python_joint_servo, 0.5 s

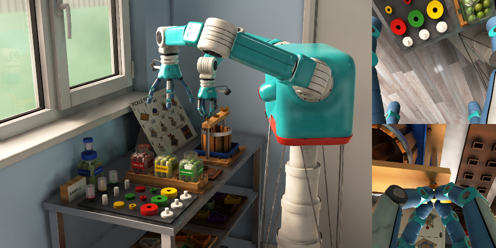R joints 81 76 -85 129 89 -75 39, 355 -280 216, 0 -1 -100, 86 50 0, 6, tips 0 -10 122, 10 0 123, 0 10 123, -11 0 122. L joints 111 43 -90 86 -65 84 -27, 479 104 369, 0 0 -100, 0 -100 0, 126, tips 0 73 123, 73 0 123, 0 -73 123, -73 0 123. Torso joints 442. Base. Camera 346 1711 732, 5 -96 -27, -100 -5 -1
right.servo_j([1.408, 1.334, -1.479, 2.257, 1.554, -1.302, 0.686])
right.gripper.move(0.006)
right.move_thumb(0.000, -0.010, 0.122)
right.move_index(0.010, 0.000, 0.123)
right.move_middle(0.000, 0.010, 0.123)
right.move_ring(-0.011, 0.000, 0.122)
left.servo_j([1.937, 0.749, -1.573, 1.505, -1.131, 1.468, -0.478])
left.gripper.move(0.126)
left.move_thumb(0.000, 0.073, 0.123)
left.move_index(0.073, 0.000, 0.123)
left.move_middle(0.000, -0.073, 0.123)
left.move_ring(-0.073, 0.000, 0.123)
torso.move(0.442)
base.move(0.000, 0.000, 0.000)

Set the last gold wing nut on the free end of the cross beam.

right.servo_j([1.392, 1.326, -1.485, 2.250, 1.539, -1.294, 1.342])
right.gripper.move(0.000)
right.move_thumb(0.000, -0.005, 0.120)
right.move_index(0.001, 0.000, 0.118)
right.move_middle(0.001, 0.001, 0.118)
right.move_ring(-0.004, 0.000, 0.118)
base.move(0.000, 0.000, -0.001)
